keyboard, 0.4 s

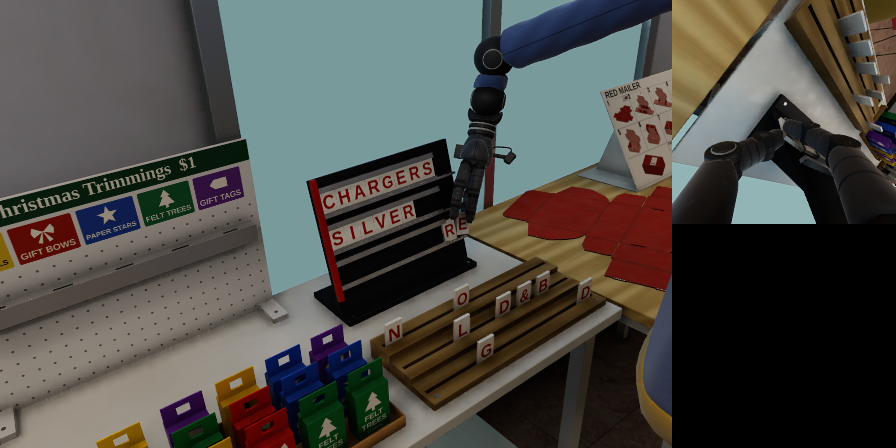R 249 529 1101, -27 87 -40, -27 -47 -84, 22, tips 0 -9 176, 15 8 177, -15 62 178. Camera 627, -4 43 90, 100 9 0

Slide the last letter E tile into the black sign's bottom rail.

> a5 f1 s4 e2 x15 thumb 0 -5 1 index 0 14 5
